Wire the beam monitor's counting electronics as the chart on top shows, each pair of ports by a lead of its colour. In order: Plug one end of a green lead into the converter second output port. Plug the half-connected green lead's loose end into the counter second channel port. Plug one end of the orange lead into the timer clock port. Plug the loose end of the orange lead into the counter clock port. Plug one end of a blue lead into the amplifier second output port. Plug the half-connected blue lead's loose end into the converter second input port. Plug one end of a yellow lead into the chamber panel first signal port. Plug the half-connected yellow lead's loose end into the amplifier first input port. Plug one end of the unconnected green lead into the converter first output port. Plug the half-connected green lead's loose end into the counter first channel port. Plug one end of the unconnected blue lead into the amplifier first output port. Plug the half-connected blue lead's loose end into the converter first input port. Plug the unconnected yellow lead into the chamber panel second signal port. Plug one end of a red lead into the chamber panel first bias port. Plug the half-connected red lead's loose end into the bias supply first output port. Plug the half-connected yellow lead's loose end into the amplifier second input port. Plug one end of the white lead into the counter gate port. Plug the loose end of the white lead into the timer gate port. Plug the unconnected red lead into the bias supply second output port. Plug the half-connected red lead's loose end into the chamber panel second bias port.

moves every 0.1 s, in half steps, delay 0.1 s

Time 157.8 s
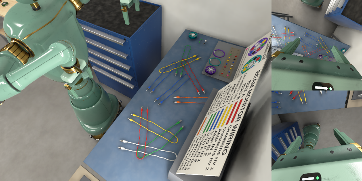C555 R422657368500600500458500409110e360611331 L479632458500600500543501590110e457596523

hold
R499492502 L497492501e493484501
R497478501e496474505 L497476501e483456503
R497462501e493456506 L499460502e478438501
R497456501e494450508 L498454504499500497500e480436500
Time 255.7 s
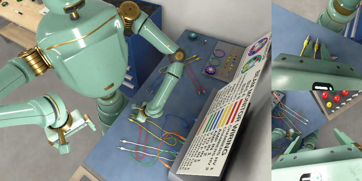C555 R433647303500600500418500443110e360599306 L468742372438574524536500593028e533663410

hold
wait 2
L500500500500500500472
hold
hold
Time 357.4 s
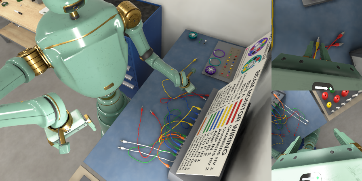C555 R433647303500600500418500443110e360598306 L566739414548583527548501412024e494698455

L506506501
L504506500500500500497
L504508500
L502508501
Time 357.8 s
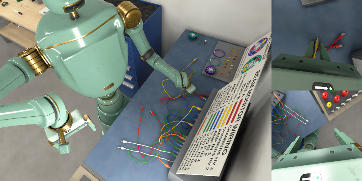C555 R433647303500600500418500443110e360598306 L567740414548583528549501413021e495698455

L499508502
L497506505
L496502509
L495500511
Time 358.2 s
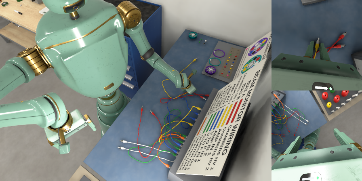C555 R433647303500600500418500443110e360598306 L567741414548583528549501413021e495698456

L494502508
L495504506
L498506504
L499506502
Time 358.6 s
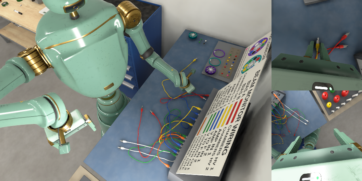C555 R433647303500600500418500443110e360598306 L566742416548583528549501413021e494698457

L500510500
L500500500
hold
hold
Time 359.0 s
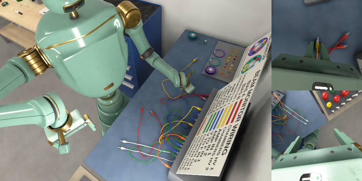C555 R433647303500600500418500443110e360599306 L566742416548583528549501413021e494698457

hold
hold
hold
L500500500500500500479
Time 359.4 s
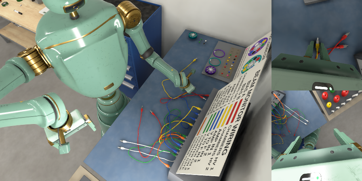C555 R433647303500600500418500443110e360598306 L566742416548583528549501413021e494698457

hold
hold
hold
hold
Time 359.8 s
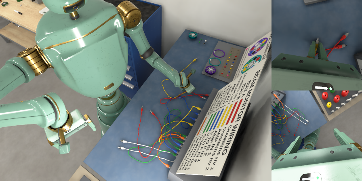C555 R433647303500600500418500443110e360598306 L566742416548583528549501413011e494698457

hold
L499476502500502500500
L500450500500506500500
L496432485500512500500
